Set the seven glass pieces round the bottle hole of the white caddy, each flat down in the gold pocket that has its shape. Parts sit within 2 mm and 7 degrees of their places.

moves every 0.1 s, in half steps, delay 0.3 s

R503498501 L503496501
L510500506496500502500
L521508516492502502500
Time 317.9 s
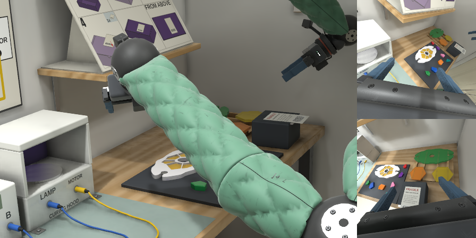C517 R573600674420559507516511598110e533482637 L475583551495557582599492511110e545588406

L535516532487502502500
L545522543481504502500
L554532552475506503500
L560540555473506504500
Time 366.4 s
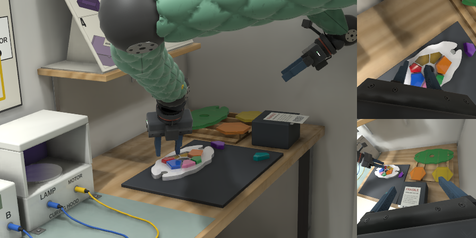C517 R573600674420559507516511598110e533482636 L487635619491590543598501518041e483527484

L594498506499486498500e504532527
L594500506499486498504e505534529
L591500505498488501500e507538532
L596500505497488499503e508538539
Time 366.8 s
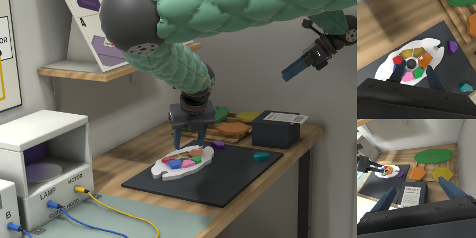C517 R573600674420559507516511598110e533482636 L503631620489590541597501526053e483528485

L591496505497486499500e508536540
L591498505497486499500e510538544
L593504504498486501500e512542548
L590510503498488501500e515544548
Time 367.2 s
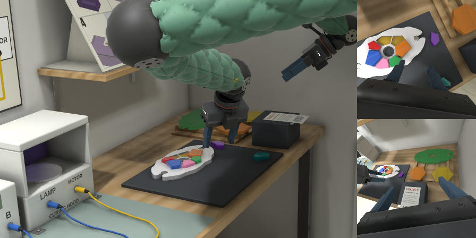C517 R573600674420559507516511598110e533482636 L523631621485591539594500535060e484535492

L577514503499490498500e517546540
L562518503499492498500e516540532
L533516500
L513508498500498500500
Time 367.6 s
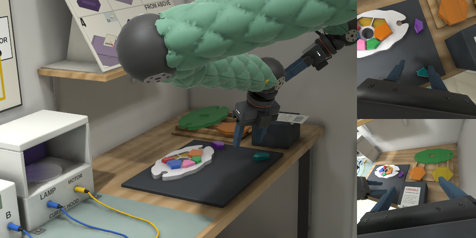C517 R573600674420559507516511598110e533482636 L542633623482592536590501544060e486544501

L501502497
hold
L501498497
hold
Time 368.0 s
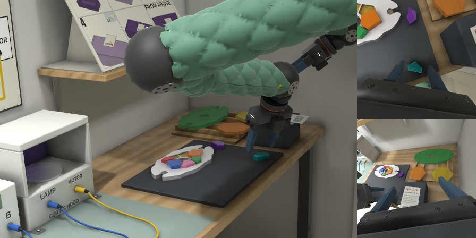C517 R573600674420559507516511598110e533482636 L548636623481592535588500547060e489550506

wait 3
L500498496
hold
hold
L502496499
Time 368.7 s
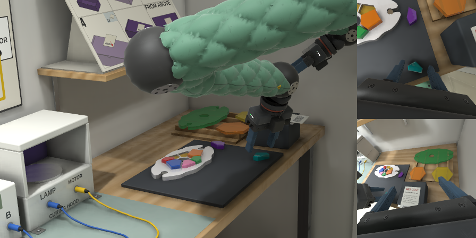C517 R573600674420559507516511598110e533482636 L548636623481592535588500547060e489550506

hold
L502504499
L502514499
L502520499
L502518499
L502512499500500500460
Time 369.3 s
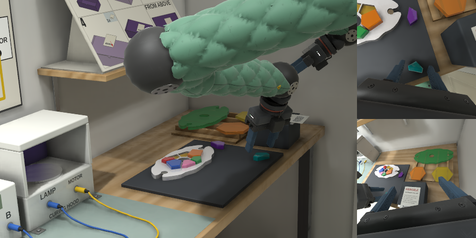C517 R573600674420559507516511598110e533482636 L547636623481592535588500547060e489550506

L501504497500500500460
L501500497501500502460
L501498497501500502460
L502498499500500500490
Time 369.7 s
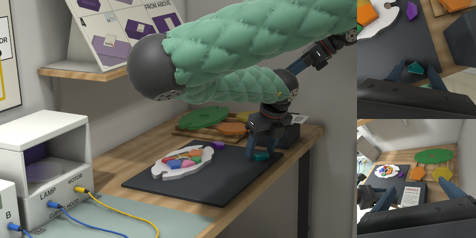C517 R573600674420559507516511598110e533482636 L548641623481592535588500547060e490553506

L502500499500500500490
L502498499500500500490e498496501
Le498494501
hold
hold
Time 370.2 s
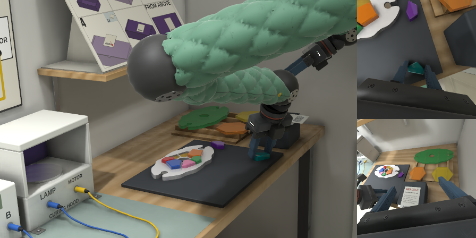C517 R573600674420559507516511598110e533482636 L548641623481592535588500547042e490553505

hold
L502482499
L497466499500498500500
L477458502500490500500e490476494
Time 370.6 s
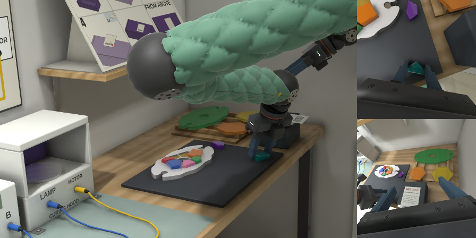C517 R573600674420559507516511598110e533482636 L548641623481592535588500547042e490553506

L456462506500482500500e490476489
L434468510500474500500e492484484
L417476512500466500500e496490487
L410486512500464500500e497496490
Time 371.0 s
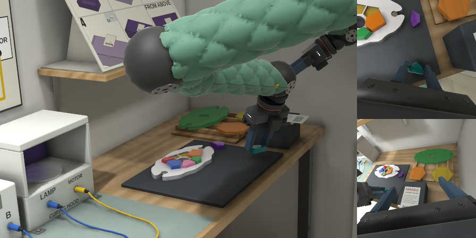C517 R573600674420559507516511598110e533482636 L544635623479592534586500551042e489550505

L409492513501464502500e499500494
L413498513501464502500e502506499
L413498513501464502500e502506504
L413498513501464502500e503508505
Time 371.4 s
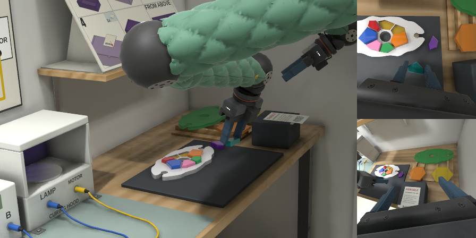C517 R573600674420559507516511598110e533482636 L528631626473592529573500568042e487547503

L412500511500464500500e504510509
L427510509500470500500e506514513
L445518506501478502500e507516514
L470518503501486502500
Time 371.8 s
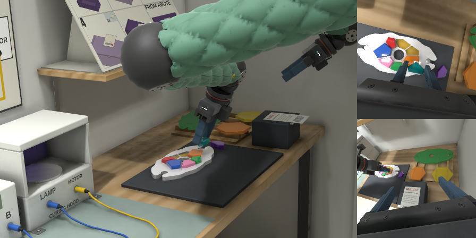C517 R573600674420559507516511598110e533482636 L506631629465592519549500587042e488548503

L492512502
hold
L504500498
hold
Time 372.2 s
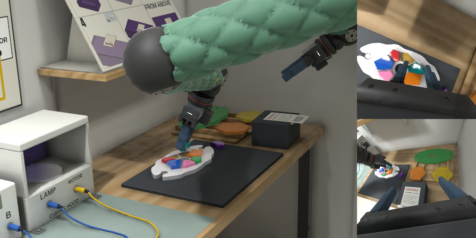C517 R573600674420559507516511598110e533482636 L496635631463592514536500593042e489550505

hold
L502504499
L502510499
L502510499502502499500
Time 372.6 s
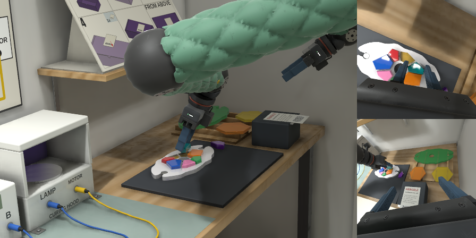C517 R573600674420559507516511598110e533482636 L496636631463592514536500593042e489551505

L501508497
L501508497500500500500
L503506496
L504504498
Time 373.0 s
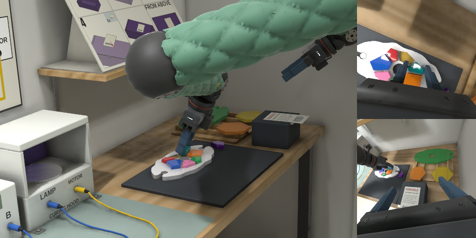C517 R573600674420559507516511598110e533482636 L496638631463592515537499593042e489552505

hold
hold
hold
L501498497500500500510
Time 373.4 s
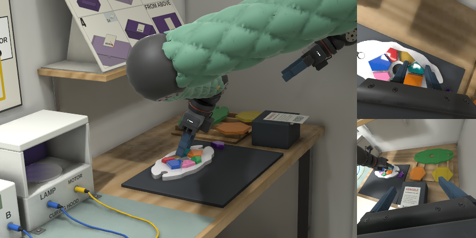C517 R573600674420559507516511598110e533482636 L496640631463592515536500593042e490553505

L501498497500500500506
hold
hold
L502498499
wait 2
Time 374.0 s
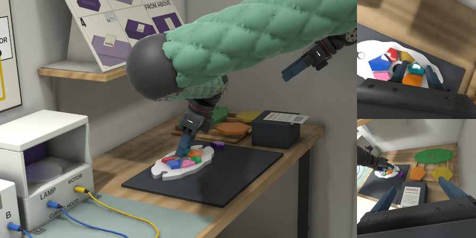C517 R573600674420559507516511598110e533482636 L496640631463592514536500593048e490553505

hold
L502478499
L504458500502502499500
L520454510502510499500
L540464523501518502497e496480524
L559478538501526502500
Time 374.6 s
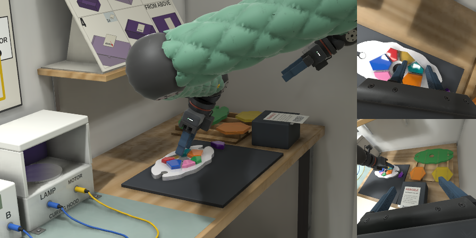C517 R573600674420559507516511598110e533482636 L497637631463592515537500593048e490552505

L569490546501530502500
L575502548501532502500
L576508547502534504500
L563514538502528504500e512508543
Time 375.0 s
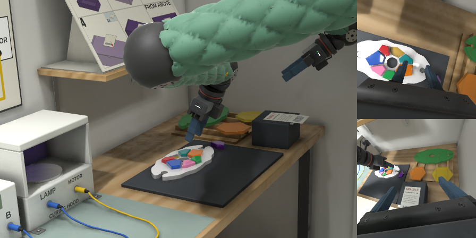C517 R573600674420559507516511598110e533482636 L506631637465591521550499587045e489548509

L550518529503522501500
L527514514502512499500
L510506502
hold
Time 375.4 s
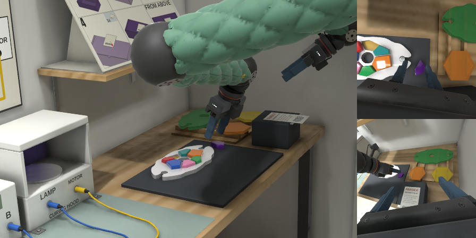C517 R573600674420559507516511598110e533482636 L520634647469590529568500573045e491550518

L501498497
hold
hold
L502510499
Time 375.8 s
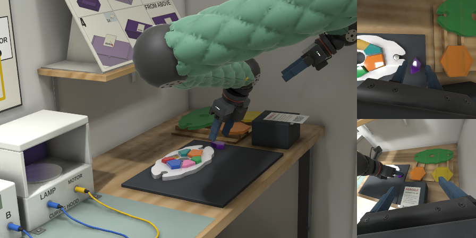C517 R573600674420559507516511598110e533482636 L522636648470590530571499571045e492551520

L501520497498502501500
L501520497
L501514497501500502460
L503508496501500502460
L503502496500500500460
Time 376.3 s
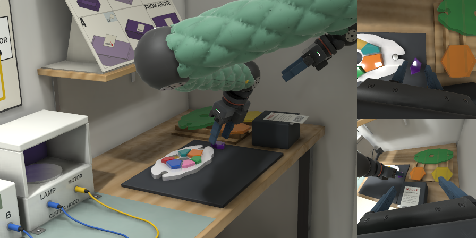C517 R573600674420559507516511598110e533482636 L522639648470591530571500570045e492552521

hold
L502498499502500499472
hold
L501498497500500500500
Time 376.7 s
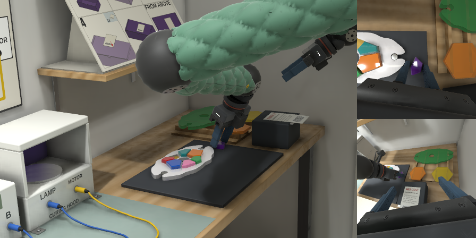C517 R573600674420559507516511598110e533482636 L522641648470590530571501570028e493554521

hold
hold
L502482499
L499466498e494480501
L493456495501508502500
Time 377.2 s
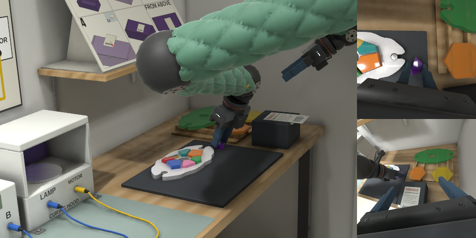C517 R573600674420559507516511598110e533482636 L522641648470590530571500570027e493554521

L488460488501518502500
L483468484504528503500
L475474481504532503500
L474484479502534504500
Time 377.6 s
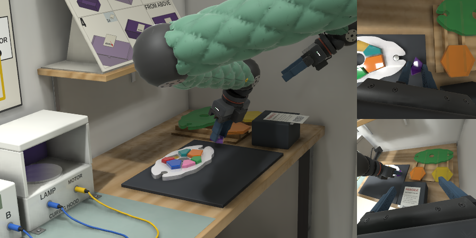C517 R573600674420559506516511598110e533482636 L522636648470590531573501569027e491550520

L475492481503534505500e484464468
L475496481503534505500e487466473
L475496481501536506500
L475496481500536504500
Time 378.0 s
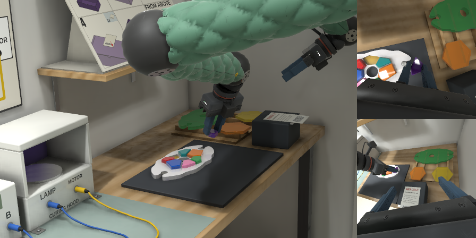C517 R573600674420559507516511598110e533482636 L517631645475589538585501553027e487543511

L474496479501534506500
L474496479501534506500
L476498478501536506500e492462484
L476498478499536507500e493454495
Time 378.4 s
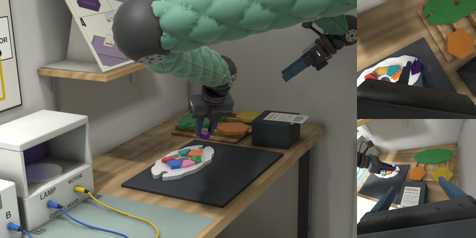C517 R573600674420559507516511598110e533482636 L511631641483588545596505526027e485535505

L476496478499534507500
L477496480499534507500
L474498479499534507500
L474498479497534508500e497450512
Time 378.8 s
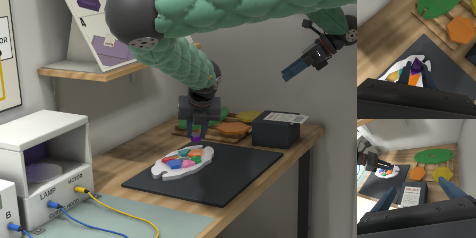C517 R573600674420559507516511598110e533482636 L505631637491587549599510500027e483526500

L476498478497534508500e498448514
L476496478498534510500e499454512
L476498478498534510500e500470509
L477500480498534510500e499496494
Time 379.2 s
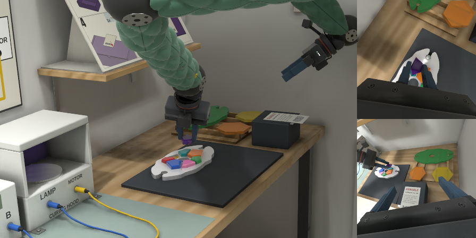C517 R573600674420559507516511598110e533482636 L500631632499587549596515475027e482517499

L479502479498534510500e499526485
L481512480497528508500e500540487
L486518485496522506500
L495520489497512504500
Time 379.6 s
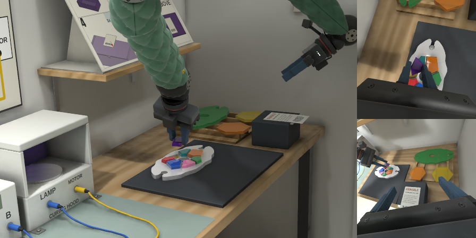C517 R573600674420559507516511598110e533482636 L494631628505588547585522451027e482509499

L501516497
L503506501501500502500
hold
hold
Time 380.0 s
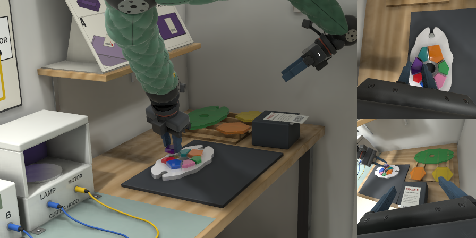C517 R573600674420560507516511598110e533482637 L490634625509589544575524438027e482513496

hold
hold
L504502498494500492500
L504506498489502486500
L504506500490502485500
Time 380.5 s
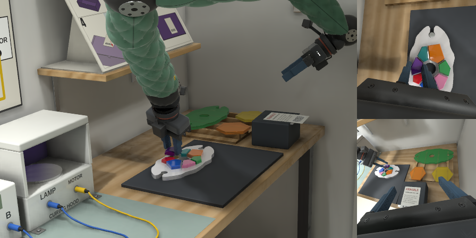C517 R573600674420559507516511598110e533482637 L490636625508589545574524438027e482514496

L504506500494500487500
L502508499496500491500
L502508499497500495500
hold
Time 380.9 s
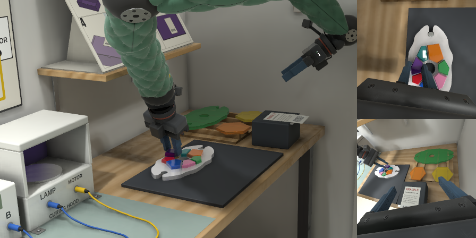C517 R573600674420559507516511598110e533482637 L490637625515590540575516436027e482517497

hold
hold
L502498499
L502498499498500501510
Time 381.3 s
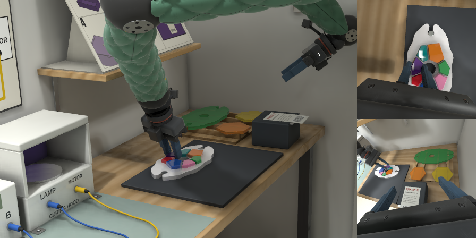C517 R573600674420559507516511598110e533482637 L491639625520590538576509436027e482521497

L502498499500500500506
L502498499500500500500
hold
hold
hold
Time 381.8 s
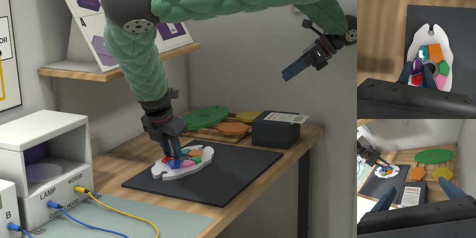C517 R573600674420559507516511598110e533482637 L490639625520591537576509436034e482521497

L504480498510500515500
L505460496516498528513
L514444489509496527500e496434502
L527440478497494521523e497462488
Re499498489 L538432464491492522500e499470476
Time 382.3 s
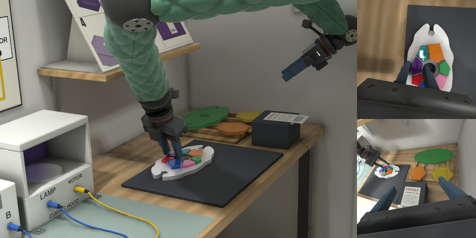C517 R573600674420560507516511598110e533482637 L491638625517590539576514436033e482519497

L545426451488490526515e500458482
L554434443488488526500
L560442440487488524513
L555454444486490522500e503468505
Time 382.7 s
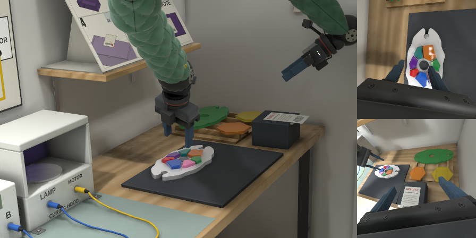C517 R573600674420559507516511598110e533482636 L495626621498591541574529439062e481506493

L545466456489492519500e503472516
L525482474493494512500e501490511
L510494488e501500511
Le500506504
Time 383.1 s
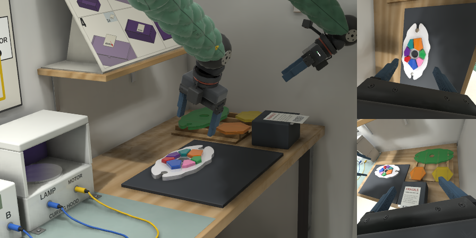C517 R573600674420559507516511598110e533482636 L507613609478592532573537443090e482497490

hold
hold
hold
hold
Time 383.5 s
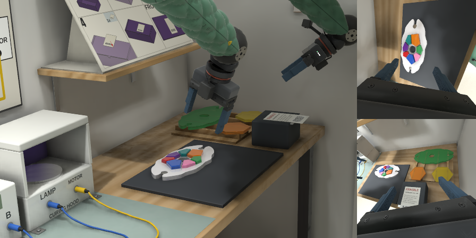C517 R573600674420559507516511598110e533482636 L510611605472592528572539443090e482495491

hold
hold
hold
hold
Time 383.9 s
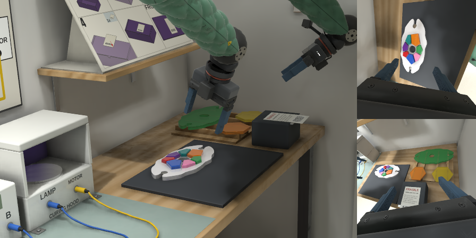C517 R573600674420559507516511598110e533482636 L510611605472592528572539443090e482495491

hold
hold
hold
hold
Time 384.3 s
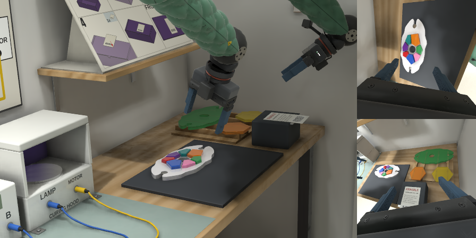C517 R573600674420559507516511598110e533482636 L510611605472592528572539443090e482495491

hold
hold
hold
hold
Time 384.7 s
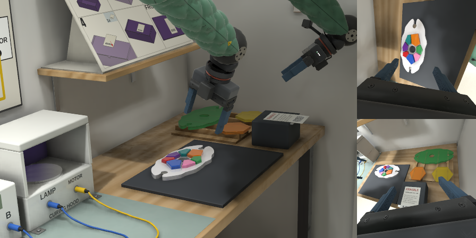C517 R573600674420559507516511598110e533482636 L510611605472592528573539443090e482495491

done
